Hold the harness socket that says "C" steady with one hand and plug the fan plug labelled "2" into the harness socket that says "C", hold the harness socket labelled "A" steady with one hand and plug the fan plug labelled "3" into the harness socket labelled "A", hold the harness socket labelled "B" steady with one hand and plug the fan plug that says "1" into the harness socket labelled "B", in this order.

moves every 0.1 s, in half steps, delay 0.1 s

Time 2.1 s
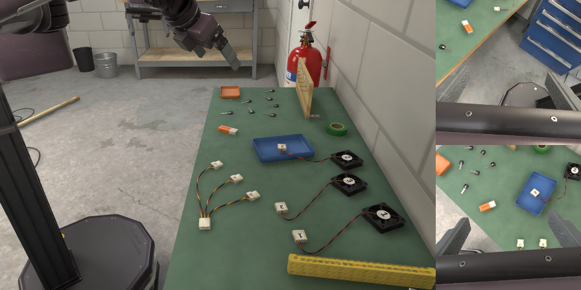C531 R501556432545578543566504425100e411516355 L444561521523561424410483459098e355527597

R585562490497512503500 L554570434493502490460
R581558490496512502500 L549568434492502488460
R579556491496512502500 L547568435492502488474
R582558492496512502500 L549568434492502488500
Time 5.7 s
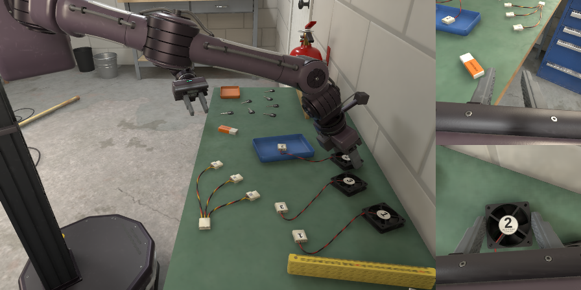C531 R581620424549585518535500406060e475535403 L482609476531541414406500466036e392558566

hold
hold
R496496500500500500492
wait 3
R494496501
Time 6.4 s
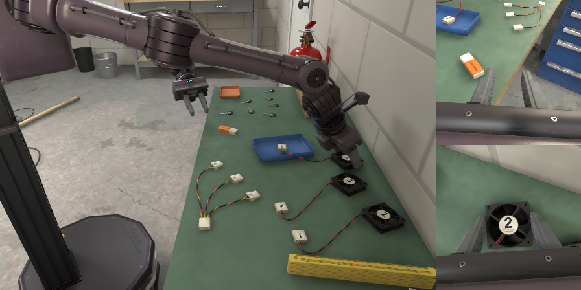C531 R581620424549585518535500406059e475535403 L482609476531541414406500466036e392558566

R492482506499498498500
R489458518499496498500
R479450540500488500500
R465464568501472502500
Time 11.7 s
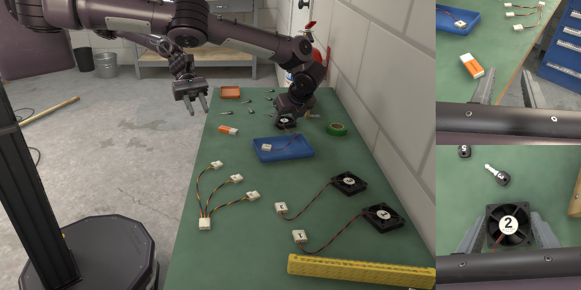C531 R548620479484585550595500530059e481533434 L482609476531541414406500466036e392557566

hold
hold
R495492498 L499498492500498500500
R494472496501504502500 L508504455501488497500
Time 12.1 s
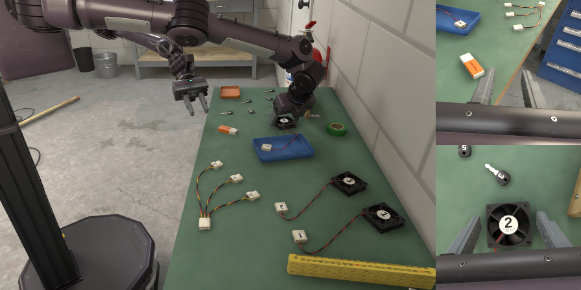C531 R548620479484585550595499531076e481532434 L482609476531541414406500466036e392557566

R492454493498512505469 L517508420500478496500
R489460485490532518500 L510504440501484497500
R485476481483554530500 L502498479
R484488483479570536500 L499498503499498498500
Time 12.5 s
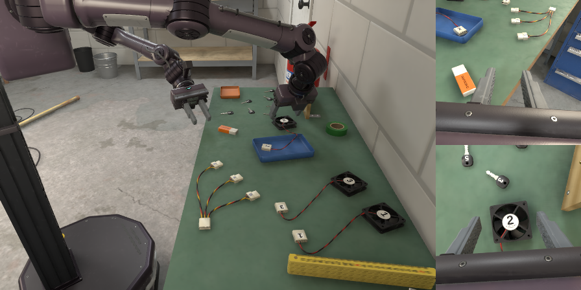C531 R547613476485586549599510512069e481527430 L484610464540541418410502456036e393562560

R481492482479576536500
R479494479479578536500 L496498502
R480494474479578536500 L497496497500500500500
R480494476480578533500 L497498497
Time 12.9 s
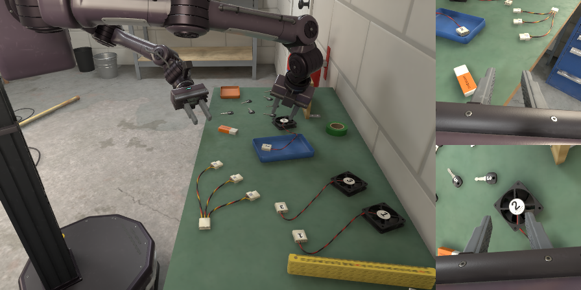C531 R545611473487589544586531461045e481526425 L485610465541540418410502456036e393563560

R481494478479580531500
R481496478481582531500
R480496480483582530500
R481494478482582528500e495500480
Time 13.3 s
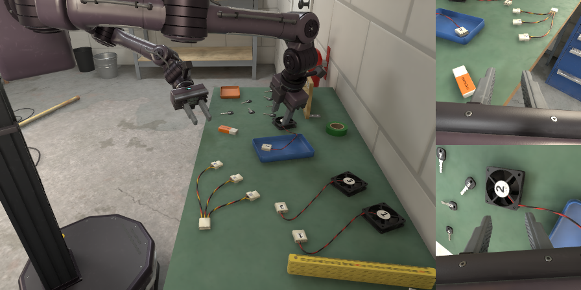C531 R542611468490592537537538415045e480528418 L484610464541541418410502456036e393563560

R482496480481582526500e494492483
R484496479483584525500
R484496479484586523500e497500484
R484498479486584522500e495498485
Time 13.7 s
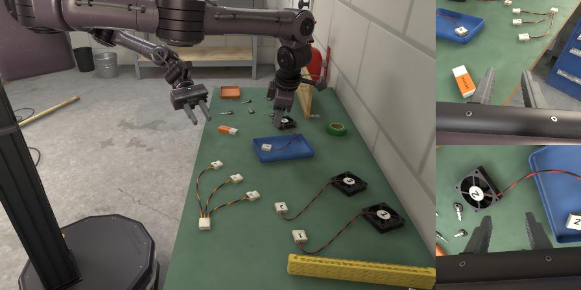C531 R539610463492595530471526408045e479527411 L484610464541541418410502456036e393563560

R484498479485584520500e498498490
R483498477485586520500e498498490
R484498479486586517500e498498490
R484498479487588515500e498494486
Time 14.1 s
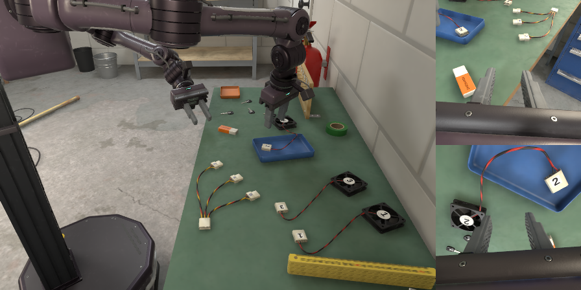C531 R536610458494597523418508444045e477526406 L485610464541541418410502456036e393563560

R484500479487586515500e496490491
R486500478488588512500e499494492
R484498479487588510500e496498491
R483500477489588509500e495502489
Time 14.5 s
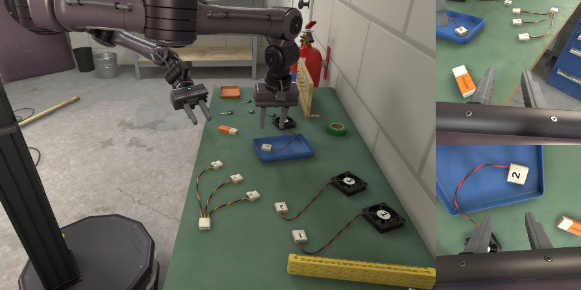C531 R534610453497599517400496508045e476525402 L485610464541541418410502456036e393563560

R486502478491588509500e499498494
R486502478490588507500
R485502481491588504500
R484502479491588504500
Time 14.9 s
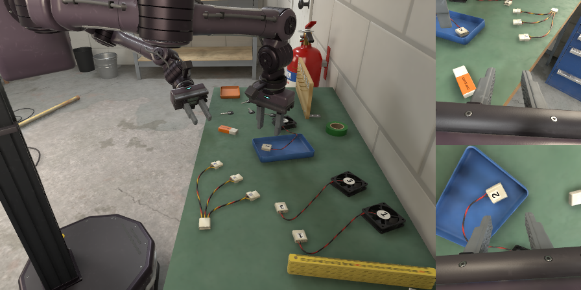C531 R531611448500600510428493569045e474524398 L485610464541541418410502456036e393563560

R486502478492588501500
R486502478493588499500
R484502479493582499500
R491500489496552500500
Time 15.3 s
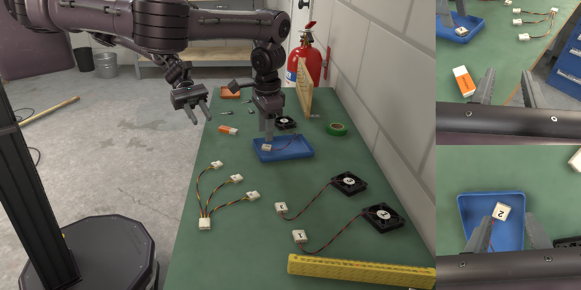C531 R528612443502600502488498599045e472526395 L484610464541541418410502456036e393563560

R495498498
hold
hold
hold
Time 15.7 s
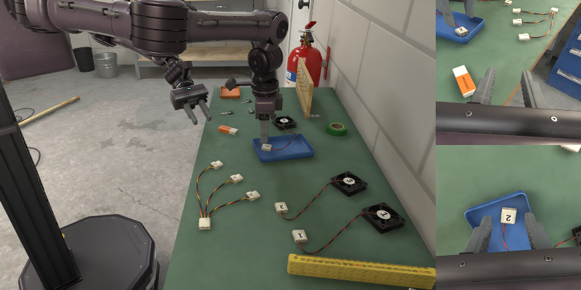C531 R527612442503600500511500599045e472527394 L485610464541541418410502456036e393563560

hold
R500498500
Re507496510 L497498499
hold
L496498500
L496498500
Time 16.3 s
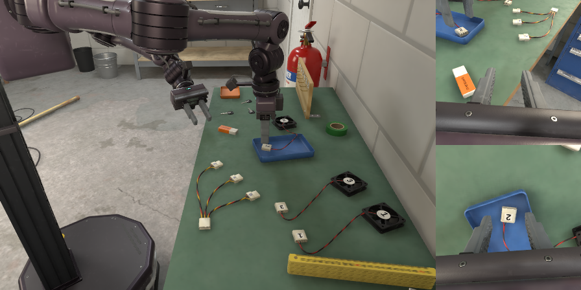C531 R528612441503600500511500599045e472526394 L485610464541541418410502456036e393563560

R498498501
R498502501500502500488
R496506502
R494510501
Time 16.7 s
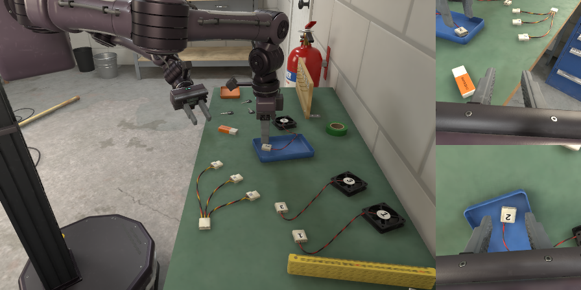C531 R528613442503600500511500599045e472526395 L484610464541541418410502456036e393563560

R494514501
R494516501499502498500
R496520502
R497522499
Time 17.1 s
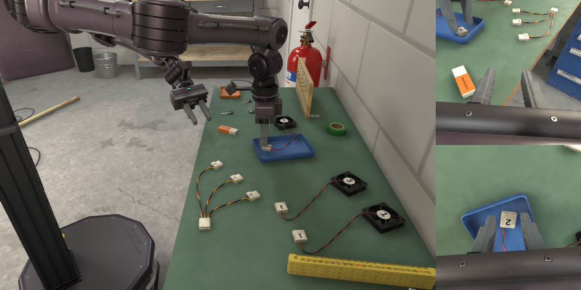C531 R527616442503600500512500599033e472527395 L484610464541541418410502456036e393563560

R497520499
R498512501
hold
R496498500
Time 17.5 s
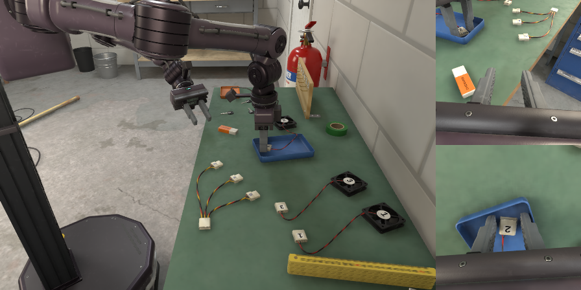C531 R527621442503600500512500599033e473529396 L484610464541541418410502456036e393563560

R496498500500500500467
hold
hold
hold
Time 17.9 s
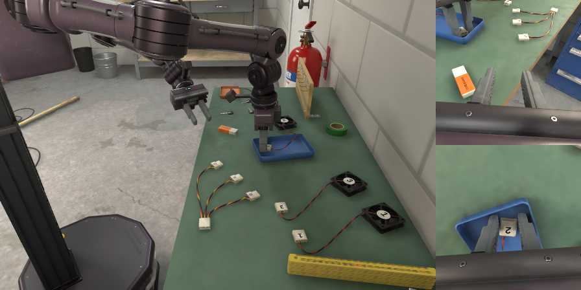C531 R527621442503600500512500599023e473529396 L484610464541541418410502456036e393563560

hold
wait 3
R494480501500492500500
R486464502500480500500
R471448504500456500500
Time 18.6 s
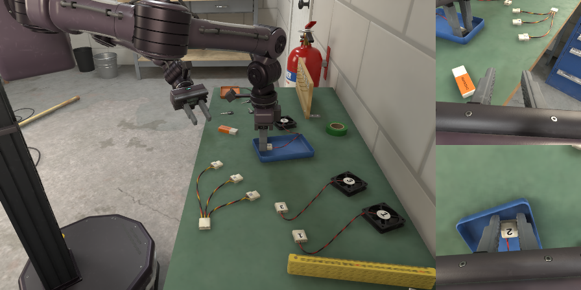C531 R527620442503600500510500600023e472528395 L484610464541541418410502456036e393563560

R458438508501430502500
R449440510501416502500
R448448510498410501500e489474481
R448462510500410500500e491474484 Le505500496
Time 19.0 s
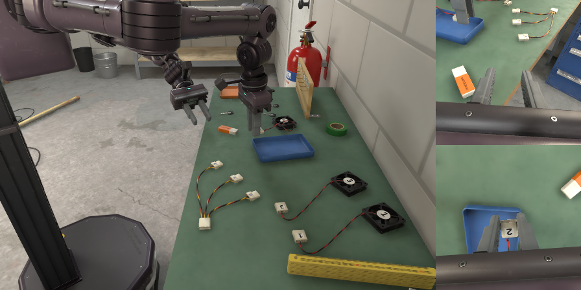C531 R519608443502600501462499593023e469524389 L484610464541541418410502456036e393563560

R448476510501410502500e489482485
R445494509501410502500e489490490
R446510511502408499500e491496489
R448526510502408499500 L500502496
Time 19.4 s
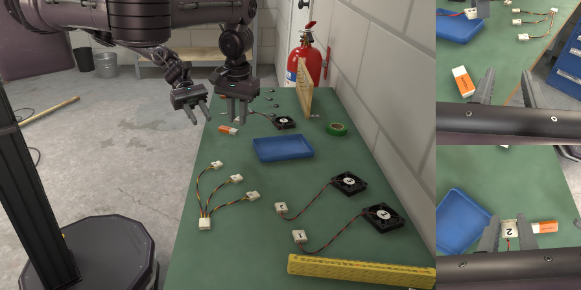C531 R508602446501600503411499546023e466520385 L484610464541541418410502456036e393563560

R447538509502410499500 L505506487
R445550509504410498500 L514514467
R449554510504416498500 L521522455
R469532505504448498500 L515514469
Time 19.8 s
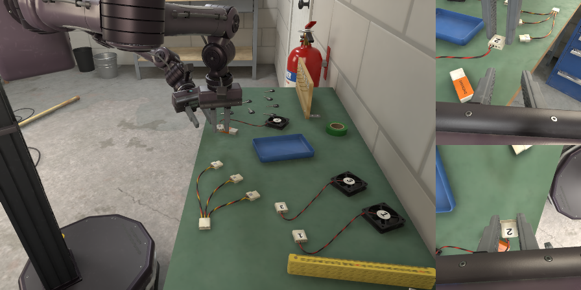C531 R496611448499600504403500477023e464522382 L486612460541540418410502456036e395563556

R487508501502482499500 L505502491
hold
L503492501
hold
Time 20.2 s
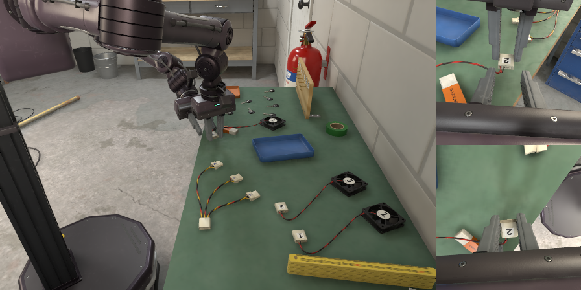C531 R493615448500600505410502456023e464523382 L488615456540541418410501456035e397564552

L505490498
L508480499501498497500
L510470498502498499500
L511474491502498499497
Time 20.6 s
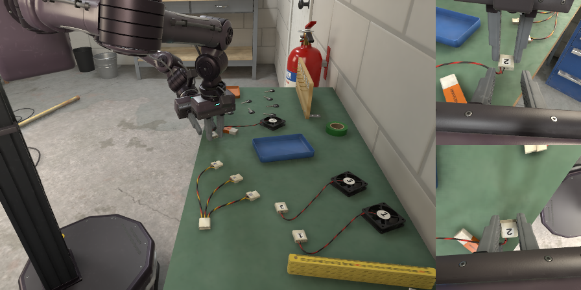C531 R493615448499600505410502456023e464523382 L488614456541542419410501456035e398563552

L508492483
R498498501 L507502486
L503508488
L502514490
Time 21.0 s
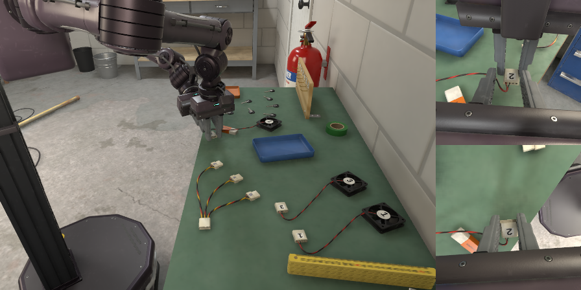C531 R492615448498600505410501456023e464523382 L491611453542542419411502455032e400562549

L501514493
L500510496
hold
hold
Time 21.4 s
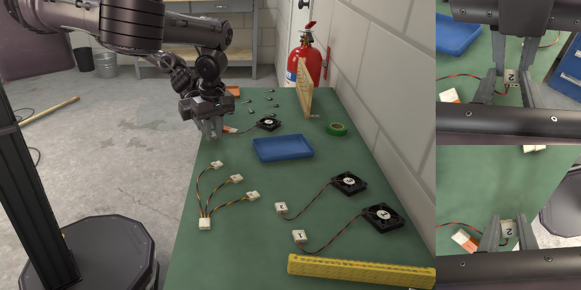C531 R493616448499600505410501456023e464523382 L492614452541542419411502455032e401562547

L498500501502500499468
hold
hold
hold
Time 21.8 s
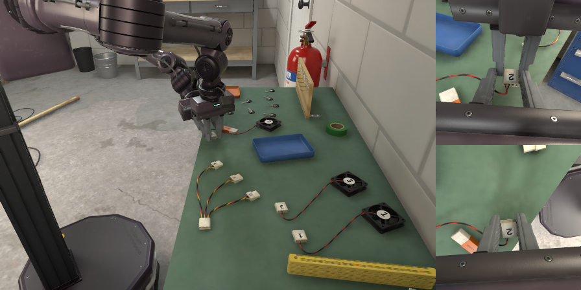C531 R493616448499600505410501456023e464523382 L492614452541542419410502456032e401562547

hold
hold
hold
hold
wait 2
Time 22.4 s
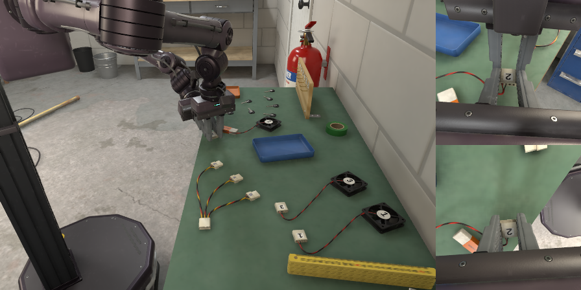C531 R493616448499600505410502456023e464523382 L491614451541542419410502456023e401562547

R498498501500500500500
hold
hold
hold
R498498501
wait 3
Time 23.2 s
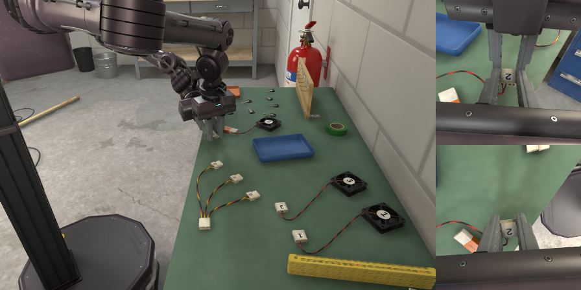C531 R494616449499600505410502456023e464523382 L492614452541542419410502456023e401562547

hold
R496498500500500500511
hold
hold
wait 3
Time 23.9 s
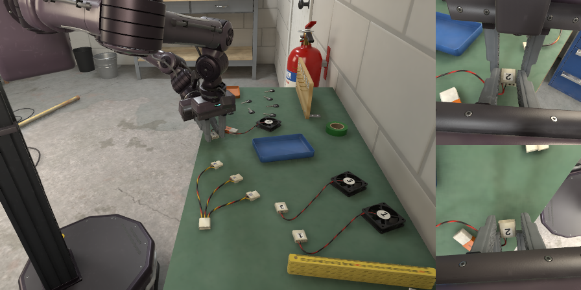C531 R493616449499600505410502456034e464523382 L492614452541542420411502455023e401562547

R498490495500502500500
R498478486498506501500 L497494499
R497476473499524503507 L497492499499500498500
R493486461499554503500 L497492497
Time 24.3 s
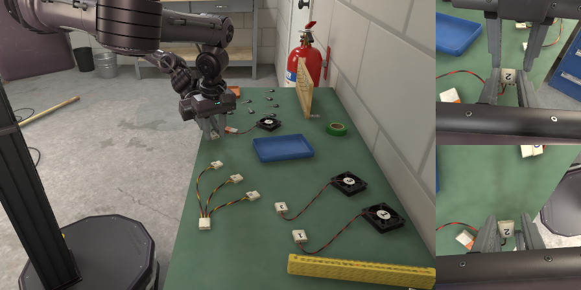C531 R493613446499600505408501460034e463522381 L492613452541542419411502455023e401562547

R494496452497578503500 L495494498501500497500
R494500448495588504500 L495496498502500495500
R494502448496590502500 L493498499502498495500
R494502448496592502500 L493496499502498495500
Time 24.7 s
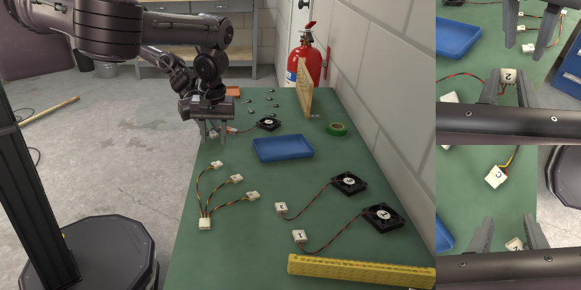C531 R493613434499600503404498527041e455522373 L492613451543542420411506455023e400563547

R493502446496594502500 L493496499502500495500
R493502446496592502500 L492496497502500495500
R494502459497570499500 L494496496502498495500
R496500482499534498500
